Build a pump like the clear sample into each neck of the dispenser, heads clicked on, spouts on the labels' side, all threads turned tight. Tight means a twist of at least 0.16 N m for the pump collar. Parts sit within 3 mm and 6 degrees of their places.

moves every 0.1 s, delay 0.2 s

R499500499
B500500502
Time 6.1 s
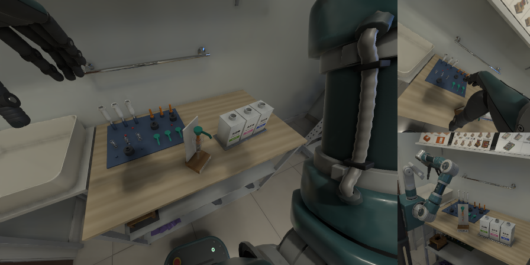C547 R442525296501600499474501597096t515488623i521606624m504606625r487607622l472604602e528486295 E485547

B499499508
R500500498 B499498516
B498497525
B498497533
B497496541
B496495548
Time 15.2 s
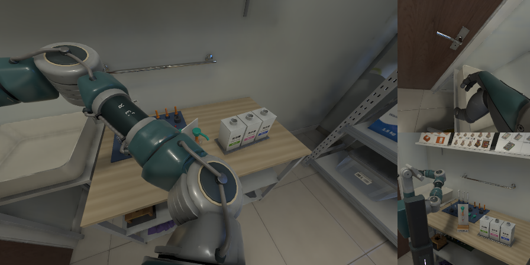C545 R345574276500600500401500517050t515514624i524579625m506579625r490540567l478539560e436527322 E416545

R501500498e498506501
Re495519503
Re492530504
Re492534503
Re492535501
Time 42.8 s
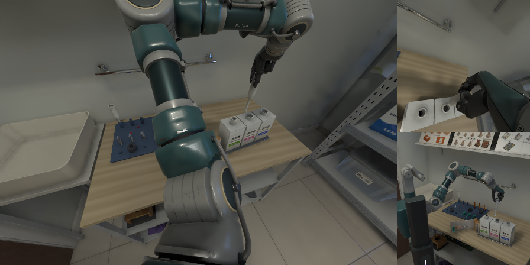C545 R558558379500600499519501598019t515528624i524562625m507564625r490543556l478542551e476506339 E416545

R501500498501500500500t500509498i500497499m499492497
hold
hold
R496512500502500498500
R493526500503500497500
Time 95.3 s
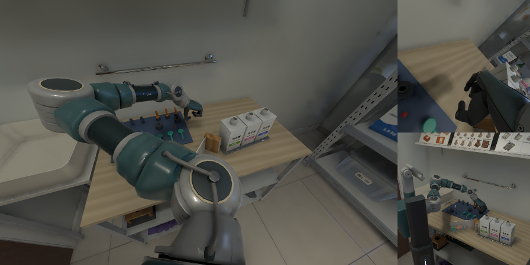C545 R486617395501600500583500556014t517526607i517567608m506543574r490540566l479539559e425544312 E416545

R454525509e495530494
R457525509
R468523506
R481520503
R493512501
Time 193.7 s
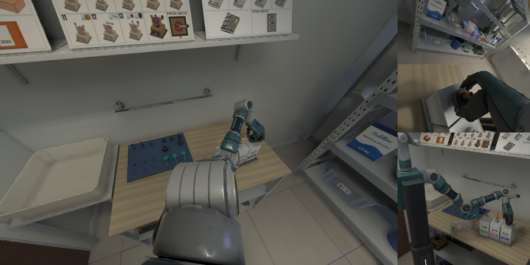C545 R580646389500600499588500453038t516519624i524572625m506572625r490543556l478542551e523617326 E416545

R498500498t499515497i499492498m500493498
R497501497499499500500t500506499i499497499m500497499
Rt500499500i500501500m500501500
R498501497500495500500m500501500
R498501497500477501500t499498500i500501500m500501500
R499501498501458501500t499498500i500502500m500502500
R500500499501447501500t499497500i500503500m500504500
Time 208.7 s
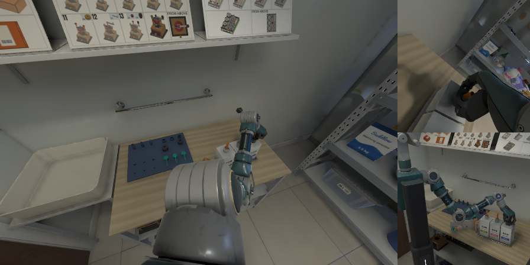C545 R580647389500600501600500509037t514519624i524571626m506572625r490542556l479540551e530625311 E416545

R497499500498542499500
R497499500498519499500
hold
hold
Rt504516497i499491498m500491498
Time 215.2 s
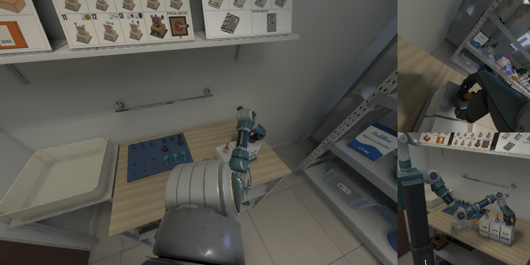C545 R579647389500600499592500540048t514515624i524577625m506578626r490540560l478540554e535626303 E416545

R500499499501441501500r500500502l501499504
R499498499501442502500r500500502l500500502
R499498499501442502500r500500502e535475492
R499499499501442502500r500500502l500500501
R499498499501442502500e525469519
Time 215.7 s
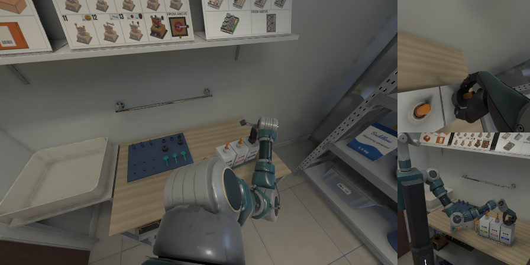C545 R579648389501600499501501600048t515515624i524578625m506578626r490540565l479539559e553618289 E416545

R499498499500442502500
R498498500501442502500
R497498499501443502500
R497498499500446502500
R497497498500462501500
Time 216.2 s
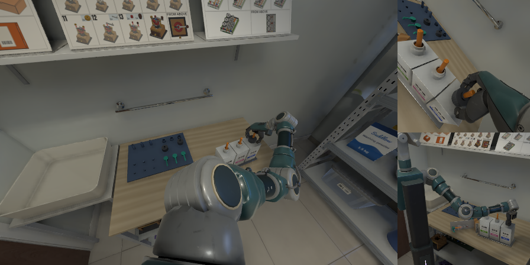C545 R579648389501600500421501561048t515515624i524578625m506578626r490540566l479539560e563601304 E416545

R497497498500483500500
R498498497500496500500
hold
hold
Rt500501500i500499500m500498499
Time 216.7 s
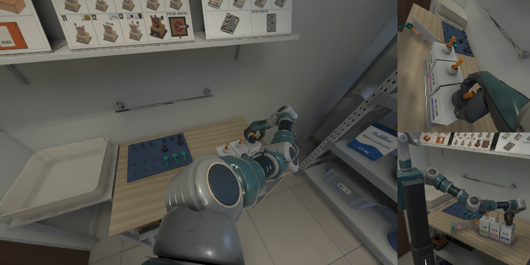C545 R578648389500600500405500531048t515515624i524578625m506578626r490540566l479539560e562592315 E416545

R498500499500501500500t500505500i500496500m500494499
R498499498500502500500m500495500
R499499498500506499500t500504500i500496500m500496500
R499499498500522499500t501499500i500496500
R499500499500540499500t501500500i499501500m500499500e500534462
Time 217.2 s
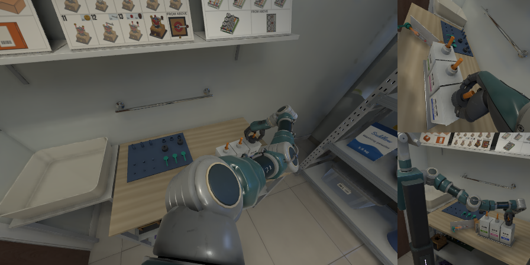C545 R578648389500600500406500534041t514518624i524574625m506574625r490540566l479539560e562593313 E416545

R500500498500552499500t501507499i499498500m500497499l500500499
R500500499500557499500t501515498i499494499m500493498r500500497l500500497
R500500499501558499500t502519496i499490498m499490497l501500497e485533463
R500500499501558499500r500500497
R499500499501559499500i499490498m499489497r500500497l501501498e475528486
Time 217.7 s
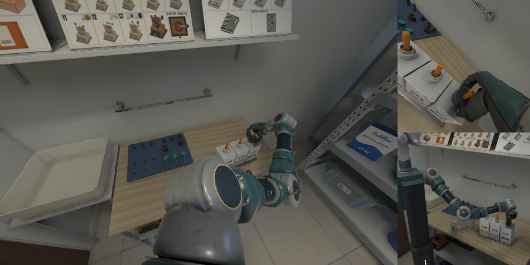C545 R579648389501600499466501594039t515520624i524573625m506573625r490540563l479539557e560611292 E416545

R499500500500559499500m500489497l501501498
R499500500500558499500t501518496r500500497l500500498
R499500500500558499500m500490497r500500497l500500498e465520525
R499500500500558499500
R499500500499559499500r500501498l500501498
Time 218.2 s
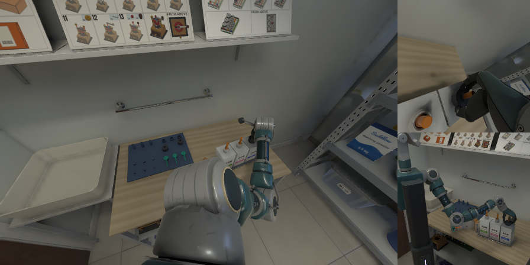C545 R579648389500600500564500577038t515519624i524572625m506572625r491540559l479540554e545624292 E416545

R499500499499559499500
R499500499499558499500
R499500499498558499500r499501499l500501499
R498499500498556499500
R497499500498537499500
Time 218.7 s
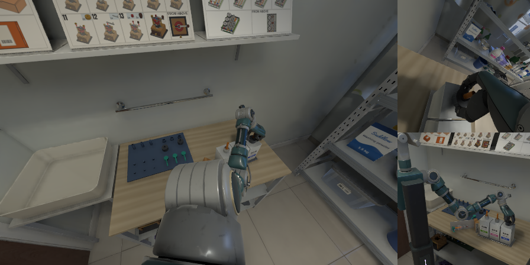C545 R580648389499600501599501483038t514519624i524572625m506572625r490541557l479541552e530622315 E416545

R497499499499515499500r500501499
hold
hold
Rt503515498i499493499m500492498r500501500
R499499499499499500500t501506499i500497499m500497499
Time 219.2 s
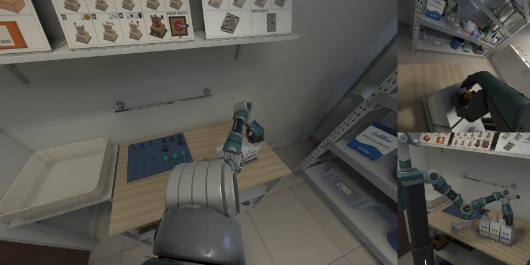C545 R579648389501600500588500452038t513519624i524572625m506573625r490542556l478541551e526617324 E416545

R499499499500498500500t500499500i500500499m500501500r500499500
R499499499500495500500t499499500i500501500r500499500
R499499499500481501500t499498500i500501500m500501500
R499500499500464501500t500498500i500502500m500502500e513516470
R499500499500454500500t500497500i500502500m500503500
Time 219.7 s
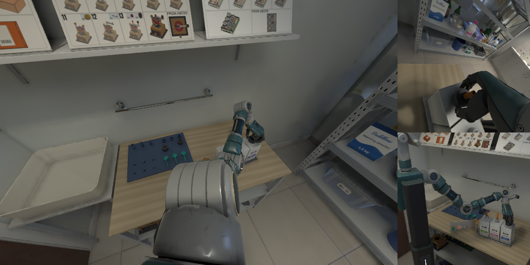C545 R579648389500600500593500463042t513518624i524575625m507575626r490542556l478541551e527619321 E416545

R500499498500451500500t500498500
R500499499501450501500t501499500i500502500r500499502l500499502
R499500499501450501500r500499506l501497503e525503461
R499500499501450501500l500498505
R500499499501450501500t501500500
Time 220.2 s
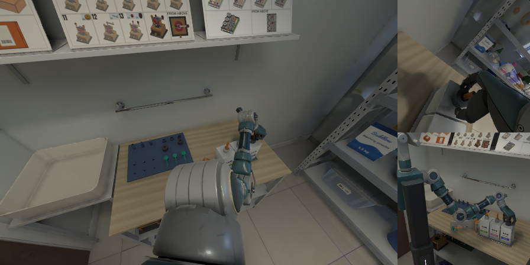C545 R579648389500600499584500554047t514515624i524577625m507578626r490540560l479539554e538626300 E416545

R500498499501450501500r500500502l500500503
R500498499501451501500i499501501r500500502
R500499499501451501500r500500502l501500502
R499499499500450502500r500500502e527476501
R499499499500450502500r500500502l500500502
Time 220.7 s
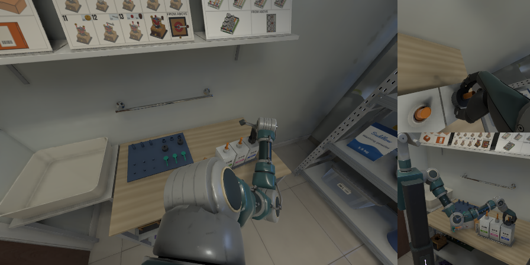C545 R579648389501600499519501598048t515515624i524579626m507578626r490540564l479539558e554618288 E416545

R499498499501453502500l500500501
R499498499501470501500
R499498499501488501500
R498499499
hold
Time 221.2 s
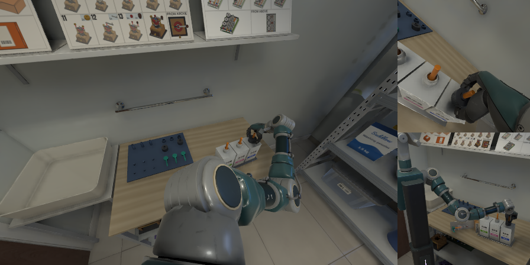C545 R578648389500600500458501591048t515515624i523579626m507578626r490540566l479539559e561609292 E416545

Rt500503501i500496500m500497500
R499499499500501500500t500505501i500494500m500494500
R499499499500502500500t500505500i500494499
Rt500501500i500493500m500494500
R499499499500505500500t501504499i500497499m500498499
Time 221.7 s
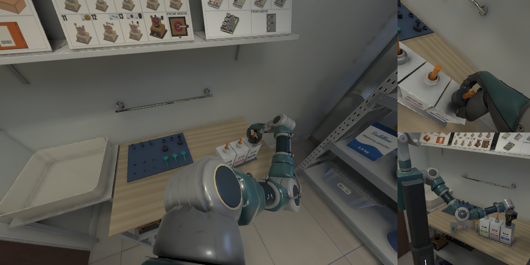C545 R578648389500600500459500591041t515518625i523574626m507574626r490540566l479539559e561609292 E416545

R500500499500520499500t501512498i500494499m500495498r500500498l500501498e493511493
R500500498500536499500t502520496i499492498m499493497r500500497l501500497
R499499498500546499500t502521495i499491498m499492497l501500497e482522489
R499499499500549499500i498490498m499491497r500500497l501501498
R499499500500550499500t503519496i498489498m500490497r500500497l501500498
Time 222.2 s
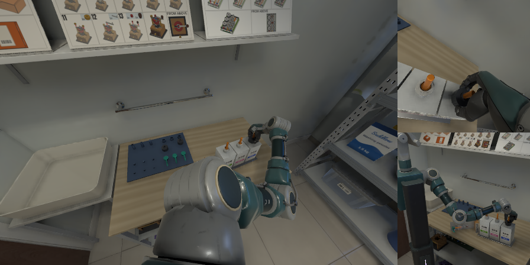C545 R579648389500600499510501599038t513520624i524573625m506573625r490540563l479539556e557615288 E416545

R500499500500550499500t507519496r500500497l500500498e470519517
R499499499500498500500t511519496r500500497l500500498
hold
Rt512520496r500501497l500501498
Rt505520496m500492498
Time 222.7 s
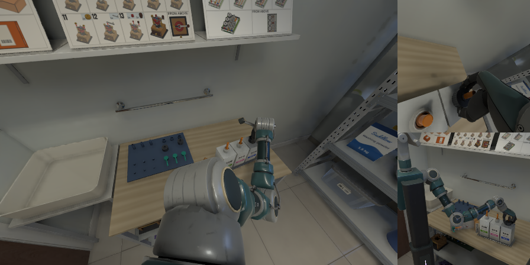C545 R579648389500600500534500594037t515520624i524573626m506571625r491540559l479540553e552620288 E416545

hold
Rr499501499l500501499
hold
R498499500500505500500
R498499500500511500500r500501499
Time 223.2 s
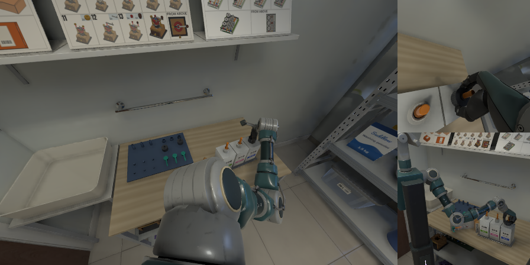C545 R579648389500600499534501594037t515520624i524573626m506572625r490542557l478541551e552620288 E416545

R498499500501515500500
R498499501501517499500
R498499500500513499500t510520496
R499499500
Rt514520496m499491497
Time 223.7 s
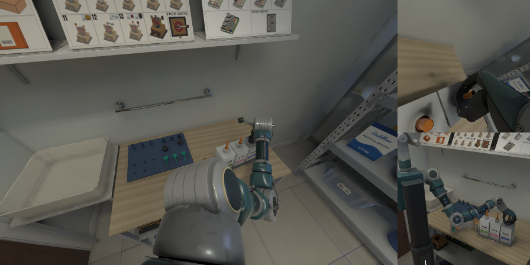C545 R579648389500600500554500584037t509520624i525571625m507572625r490542556l478541551e548622290 E416545

hold
Rt516521496
hold
hold
hold
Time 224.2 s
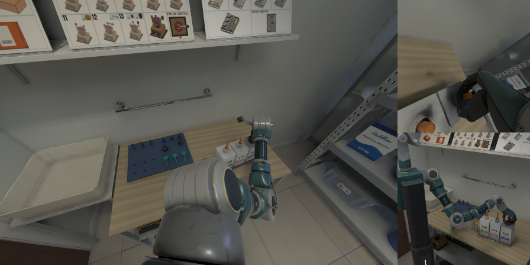C545 R579648389500600500554500584037t510520624i525571625m506572625r490542556l478541551e548622290 E416545

hold
hold
hold
hold
Ri497490497
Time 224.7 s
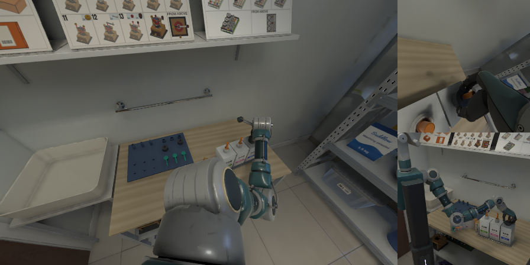C545 R579648389500600500554500584037t511520624i525571625m506572625r490542556l478541551e548622290 E416545

hold
Rt512518497i498491498m499492498
Rt505508499i499497499m500497499
R499499499500501500500t501500500i500501500m500501500
R499499499500500500500t500499500
R499499499500499500500t501499500i500502500m500502500
Rt501498500i500502500m500502500
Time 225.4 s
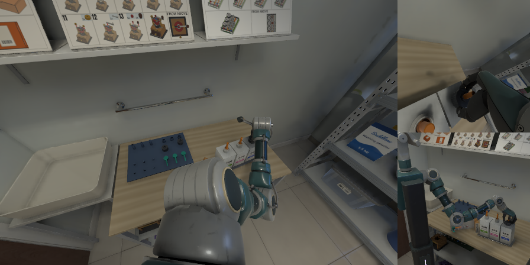C545 R579648389500600500553500585041t510517624i525573625m506573625r490542556l478541551e548622290 E416545

R499498499500499500500t501496500i500505500m500505500r500500501
R498487499500500500500t503491500i499510500m500509500r500498503l500499504
R498472500501501500500t503493500m500508500r500498506l500499503
R488460501501500500500t503497500r500499504l500498505
R475455502500496500500t502500500l501499504
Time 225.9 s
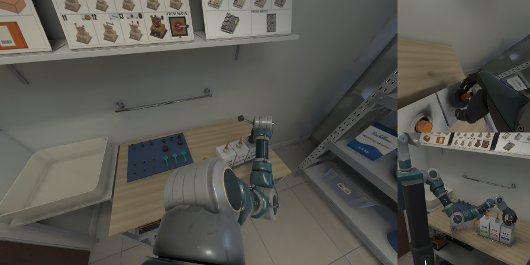C545 R578643389500600500553500585057t513510624i524582625m506582625r490541559l478541554e550621291 E416545

R456464503500491500500r500500502l501499504
R441480505500487500500
R432496505499485500500t501500500r500500502
R431505506499485500500r500500502l500500501
R433511506500485500500r500500502
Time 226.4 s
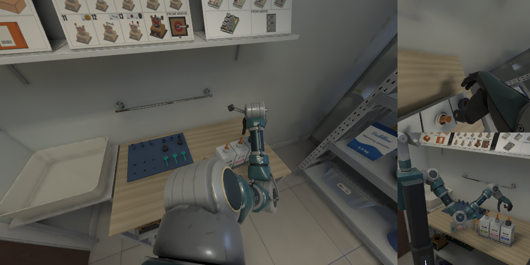C545 R555629391500600500538500592059t514510624i524584625m506583625r490540563l479539559e549620295 E416545

R433515505500485501500r500500502
R433518505500485501500
R434520505500485501500
R435522505500485500500
R436524505500485500500
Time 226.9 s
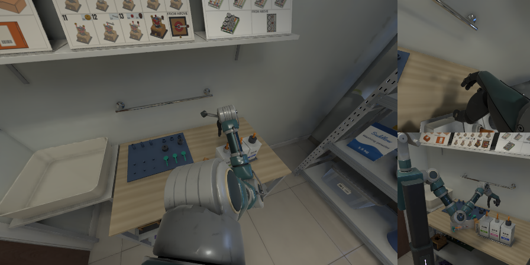C545 R518638395500600500510500600059t515510624i524584625m506583625r490540566l479539560e539625298 E416545

R436525505500486500500
R436526505500486501500
R437526505501485501500
R438527504501485501500e480502514
R438528504500485500500
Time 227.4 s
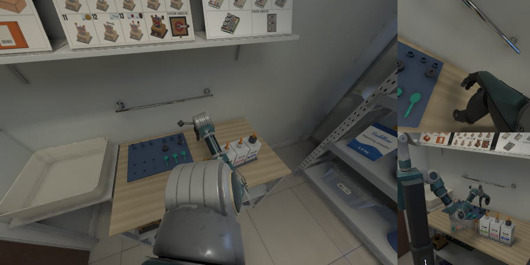C545 R488650397500600500486500599059t515510624i524584625m506583625r490540566l479539560e528629303 E416545

R438528505500485500500
R438528505500485501500
R439529504501485501500
R441527504501486501500
R445526503500487501500
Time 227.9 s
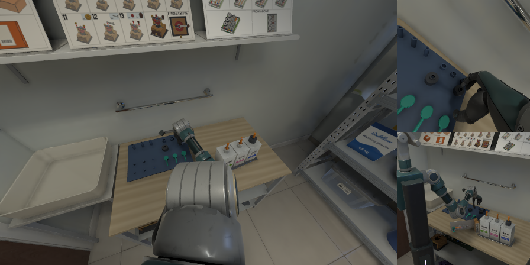C545 R456665400501600500460501592059t515510624i524584625m506584625r490540566l479539560e515629312 E416545

R459523502500490501500
R475521501501494501500
R490513500
hold
R501500499500500500500
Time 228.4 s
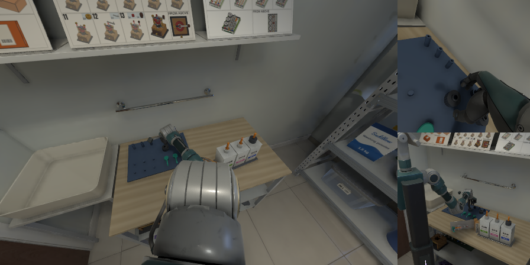C545 R438677402500600500447500585059t515510624i524584625m506584625r490540566l479539560e504628317 E416545

hold
R500499499
hold
hold
R502499499
hold
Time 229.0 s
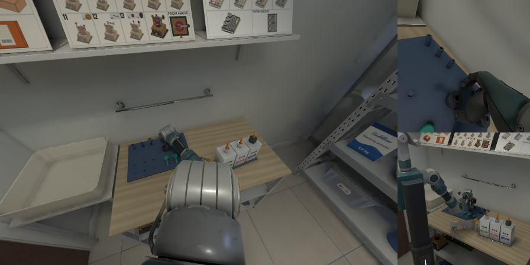C545 R438677402500600500447500585059t515510624i524584625m506584625r490540566l479539560e504628317 E416545

R502498499
hold
hold
hold
R498509497t500505500i500495500m500495500
R496517496
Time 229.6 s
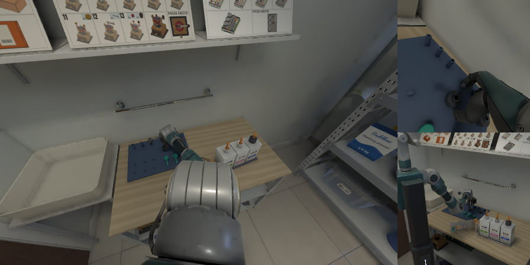C545 R438677402500600500447500585059t515510624i524584625m506584625r490540566l479539560e504628317 E416545

R497520496t500505500i500495500m500495500
R499516498t500504500i500495500m500495500
R501510498t500504500i500495500m500495500
Rt500504500i500495500m500495500
Rt500504500i500495500m500495500
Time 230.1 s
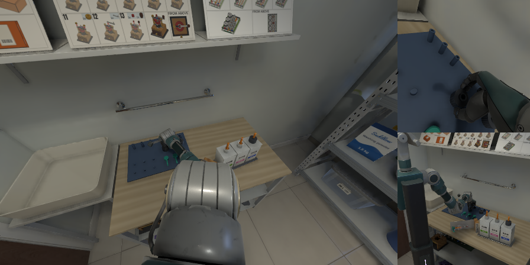C545 R437685401500600500447500585045t515516624i524576625m506576625r490540566l479539560e502628316 E416545

Rt500499500i500495500m500499500
Rt500504499i500499499m500498499
Rt501513498i499497499m500495498r500500498l500500498
Rt501520497i499494499m500492498r500500497l501500497
R500499499t501519497i499492499m500492498r500500497
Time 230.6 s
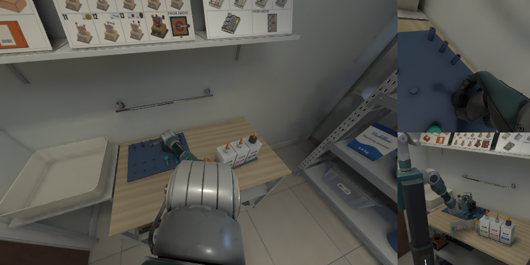C545 R437685401500600500447500585041t515517624i524573625m506573625r490540566l479539560e502628316 E416545

Rt501518496i499490498m500490497r500500497l501501497
Rm500489497r500500497
R502498499500499500500r500500497l500500498
R510490498500496500500t502518496r500500497l500500498
R521481496500493501500
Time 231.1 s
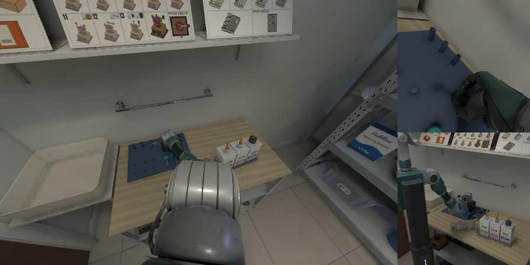C545 R437685401500600500447500585038t515519624i524572625m506572625r490540561l479540555e502628316 E416545

R538474493500489501500r500501497l500501498
R551471491500484500500
R558469490500481500500
R559468490499480500500t501519496r499501499l500501499
R560467490499480500500e551477498
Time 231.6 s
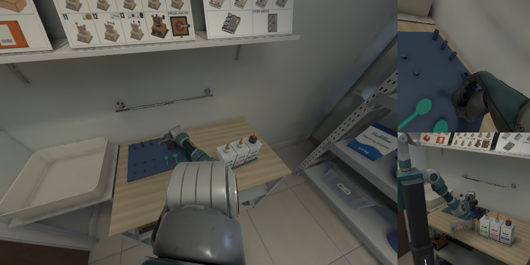C545 R456673397500600500429500570038t515519624i524572625m506572625r490541557l479541552e525624316 E416545

R560467489500479500500
R560468488500479501500r500501499
R560468489499480501500
R560469489499480500500
R560470489499480500500
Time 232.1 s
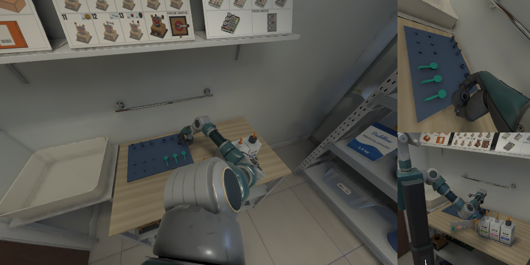C545 R484658393500600501410499544038t515519624i524572625m506572625r490542556l478542551e549612312 E416545

R560470489499480500500
R560470489499480500500e514484500
R560472488499479500500e509487502
R560473488499479500500e511481504
R562474488499480499500e514474507
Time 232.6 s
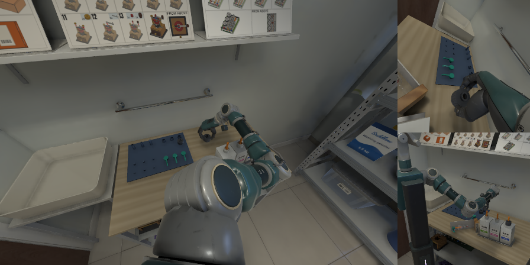C545 R518641387499600501400499505038t515519624i524572625m506572625r490543556l478542551e559602310 E416545

R562475488499480499500e514470507
R559479488499481500500
R555483489499482500500
R545491490499486499500
R532497492500490499500
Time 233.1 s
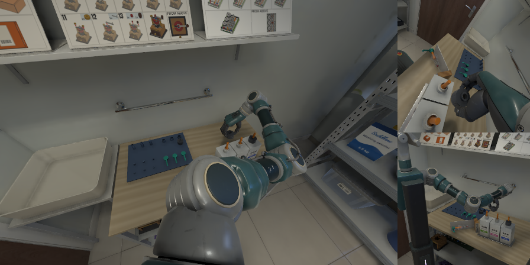C545 R546630382499600500403499474038t515519624i524572625m506572625r490543556l478542551e566588312 E416545

R517501495500494499500
hold
hold
hold
hold
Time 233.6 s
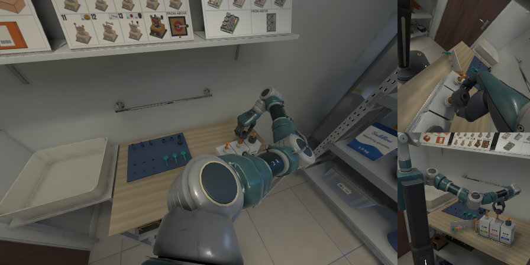C545 R558629380500600500408500462038t515519624i524572625m506572625r490543556l478542551e567584313 E416545

hold
R498500499
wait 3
R496509497501500500500
R495518496502500500500
R496520497502500499500
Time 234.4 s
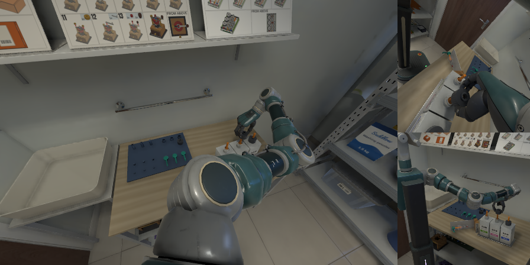C545 R558630380500600500408500462038t515519624i524572625m506572625r490543556l478542551e567585313 E416545

R497516498
R498515498
R499515498
R498515499501500500500
R498514499
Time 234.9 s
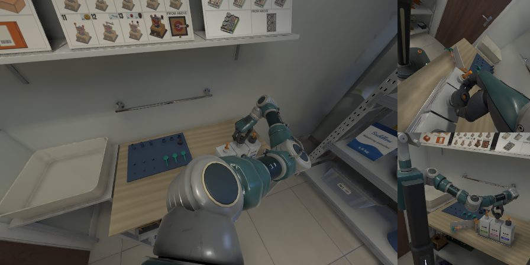C545 R557640379501600502408501462038t515519624i524572625m506572625r490543556l478542551e566590311 E416545

R499513498
R499511498
R499507499
hold
hold
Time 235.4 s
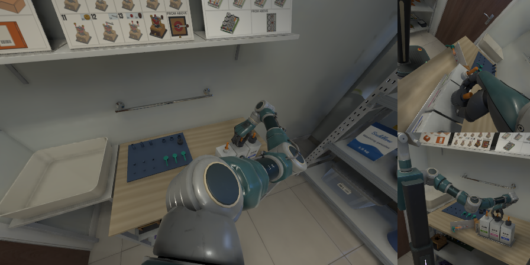C545 R557646379500600503408502462038t515519624i524572625m506571625r490543556l478542551e565592312 E416545

R498503499500523500500
R499503499500546500500
R499502499500556500500e499533457
R499503500499557500500
R499503500500558500500t504520496r500501500e491533457
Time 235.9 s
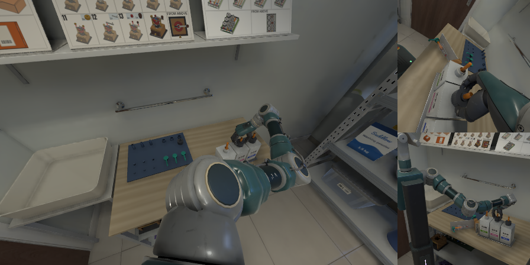C545 R557646380502600502401502511038t514519624i524571625m506572625r490543556l478542551e566599300 E416545

R500503500500558500500
R500503499501558500500e485528462
R500503499501558500500
R500503499501558500500e476528478
R500503499500557500500
